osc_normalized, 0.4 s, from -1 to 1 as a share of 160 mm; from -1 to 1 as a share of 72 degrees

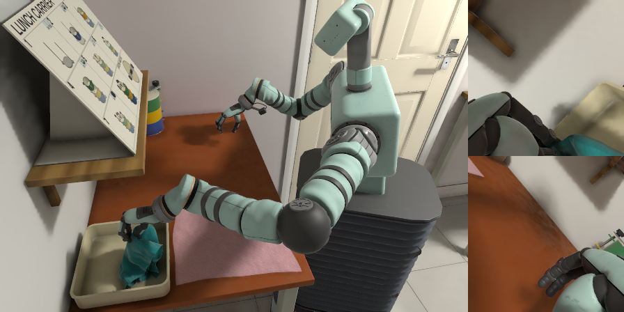R 493 -140 66, 17 7 -98, 87 47 18, 38, tips 12 14 104, 18 65 105, 3 65 105. L 584 464 112, 34 15 -93, -84 -39 -37, 0, tips 12 -29 106, 18 -39 105, 4 -39 105. Base. Camera 216 927 753, 18 -78 -59, -97 -23 1

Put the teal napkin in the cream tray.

[0.000, 0.000, 0.000, 0.000, 0.000, 0.000, 0.06, 0.000, 0.000, 0.000, 0.000, 0.000, 0.000, 0.000, 0.000, 0.000, 0.225, 0.100, -0.242, -0.004, 0.015, 0.000, 1.00, 0.000, 0.000, 0.000, 0.000, 0.000, 0.000, 0.000, 0.000, 0.000, 0.000, 0.000, 0.000]
